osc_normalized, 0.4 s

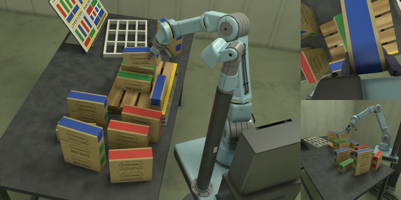R 560 212 986, 28 36 -89, 79 -61 0, 57. Base. Camera -735 663 2072, 66 -24 -71, -31 -95 3

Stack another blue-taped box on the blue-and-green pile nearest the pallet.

[-0.243, 0.539, -0.012, 0.062, -0.052, 0.073, -0.32, 0.000, 0.000, 0.000]
